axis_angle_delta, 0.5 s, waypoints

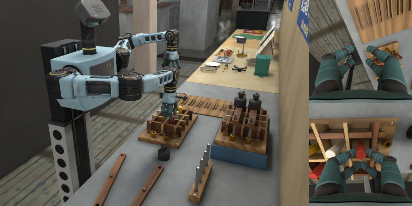R 391 150 96, 1 -2 -100, -1 -100 2, 16, tips 18 -15 131, 19 17 131, -19 6 128, -19 -6 128. L 272 498 217, 0 0 -100, 94 -35 0, 28, tips 18 22 131, 19 -22 131, -19 -22 131, -19 21 131. Base. Camera 796 -1006 693, -36 85 -39, 92 39 0

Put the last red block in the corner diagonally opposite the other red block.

right position: 0.0 0.0 -0.6; gripper: 0.0; thumb: 0.0 2.2 -1.1; index: 0.0 -3.6 -2.1; middle: 0.0 -2.3 -1.5; ring: 0.0 2.3 -1.5
left rotation: -1.00 0.06 -0.01 0.1; thumb: 0.0 0.0 0.0; index: 0.0 0.0 0.0; middle: 0.0 0.0 0.0; ring: 0.0 0.0 0.0
base: 0.0 0.0 0.0
